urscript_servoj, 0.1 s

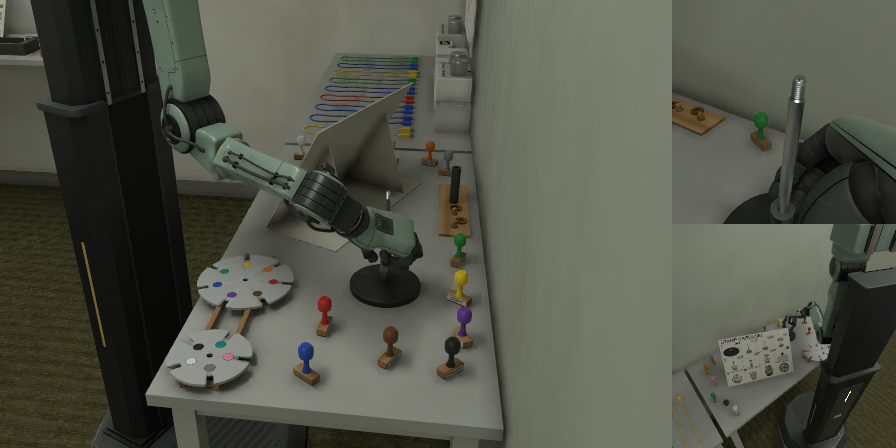R joints 13 0 89 46 -81 -39, 486 87 74, -26 42 -87, 85 53 0, 28, tips 19 33 148, 31 80 149, 8 80 149, -13 48 80. Torso joints 798. Base. Camera 956 -896 728, -45 76 -47, 86 51 0
servoj([0.2345, 0.0038, 1.5556, 0.7944, -1.4177, -0.6808])
rq_move(192)
set_thumb([0.019, 0.033, 0.148])
set_index([0.031, 0.080, 0.149])
set_middle([0.008, 0.080, 0.149])
set_ring([-0.013, 0.048, 0.080])
set_torso([0.798])
set_base([0.000, 0.000, 0.0000])

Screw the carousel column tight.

servoj([0.2006, 0.1779, 1.3501, 0.7892, -1.6446, -0.9372])
set_thumb([0.019, 0.032, 0.148])
set_middle([0.008, 0.081, 0.149])
